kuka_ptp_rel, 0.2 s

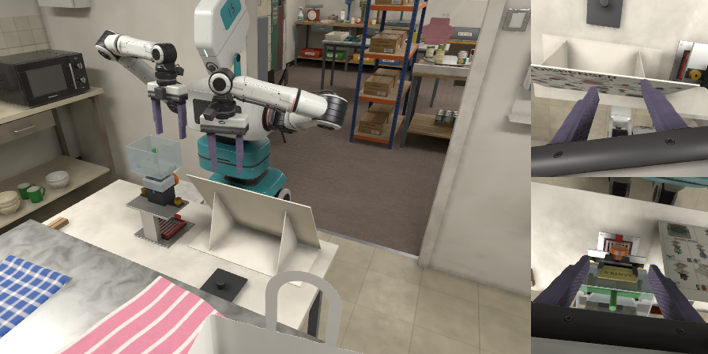R joints 145 33 -100 119 -44 87 81, 285 -99 350, 7 0 -100, -1 100 0, 90. L joints 119 45 -88 111 -62 103 86, 370 179 317, 0 0 -100, 27 -96 0, 66. Torso joints 318. Base. Camera 1167 706 810, -78 -39 -48, -45 89 0

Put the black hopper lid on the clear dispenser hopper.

R: PTP_REL {A1 1.59, A2 3.23, A3 -0.84, A4 0.14, A5 0.73, A6 2.16, A7 -2.45}
L: PTP_REL {A1 -2.00, A2 -1.17, A3 -0.78, A4 -3.52, A5 -2.34, A6 0.55, A7 -5.82}
L: GRIP(51.7)
